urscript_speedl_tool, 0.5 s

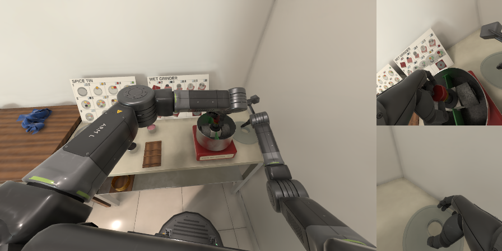R 377 573 545, -19 89 42, 92 1 40, 76, tips 15 1 125, 24 92 126, 6 92 126, -10 40 66, -22 39 60. L 141 444 447, 0 100 0, 27 0 -96, 23, tips 17 -20 106, 17 -73 107, 6 -43 72, -10 -40 64, -21 -39 57. Base. Head 7 47. Camera 659, 0 73 68, 100 0 0

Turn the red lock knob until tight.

speedl(in_tool([0.001, 0.000, 0.000, 0.00, 0.00, 0.00]), a=5) # right
rq_move(54) # right
set_thumb([0.000, 0.000, 0.000]) # right
set_index([0.000, 0.000, 0.000]) # right
set_middle([0.000, 0.000, 0.000]) # right
set_ring([0.000, 0.000, 0.000]) # right
set_little([0.000, 0.000, 0.000]) # right
speedl(in_tool([0.001, -0.001, 0.001, 0.00, 0.00, 1.88]), a=5) # left
rq_move(236) # left
set_thumb([0.000, -0.004, -0.001]) # left
set_index([0.001, 0.005, -0.002]) # left
set_middle([0.000, 0.000, -0.009]) # left
set_ring([0.000, 0.000, -0.008]) # left
set_little([0.001, -0.002, -0.005]) # left
set_base([0.000, 0.000, 0.000])
set_head([0.00, 0.00])
